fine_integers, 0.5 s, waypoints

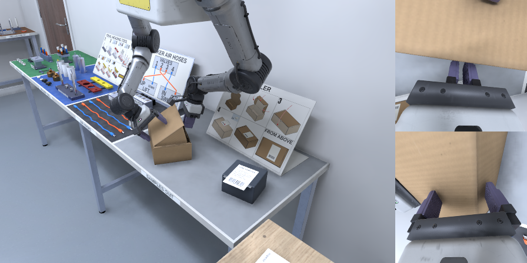R -22 -160 99, -65 24 -72, 68 -25 -69, 92. L -150 -113 106, 24 -9 -97, -35 -94 0, 12. Base. Camera 428 813 688, -49 -72 -49, -83 56 0
-2198,-16036,9850,-20157,-14008,5648,9180,-14982,-11252,10626,30256,-5432,3996,1200,0,0,0

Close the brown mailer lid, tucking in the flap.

-2972,-15754,9250,-21641,-14997,4515,9193,-15313,-11028,10626,30240,-5430,4013,1200,-8,59,2
